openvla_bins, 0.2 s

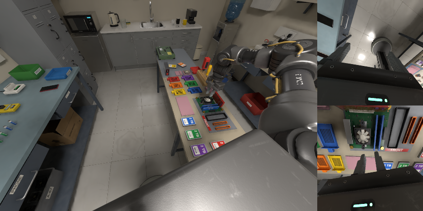R 371 -86 772, 0 64 77, 40 70 -59, 26. L -550 47 300, 0 64 77, 92 -30 25, 110. Base. Camera 698, 0 -64 -77

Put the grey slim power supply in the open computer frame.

128 128 128 128 128 128 60 128 128 128 128 128 128 255 153 128 131
